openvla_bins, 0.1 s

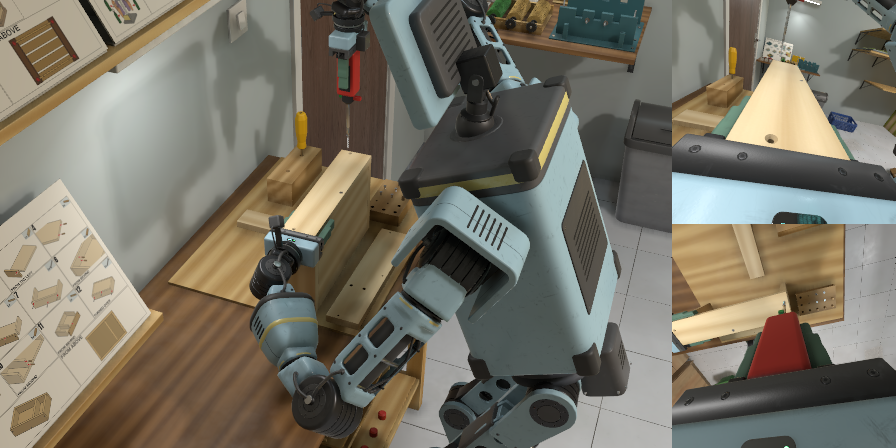R 26 -325 1956, 0 81 58, 39 -54 75, 42. L -52 -5 1874, 37 -54 76, 93 22 -30, 75. Base. Camera 1281, 0 -81 -58

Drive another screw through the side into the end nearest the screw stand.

129 131 130 128 128 128 74 128 128 128 128 128 128 150 128 128 128
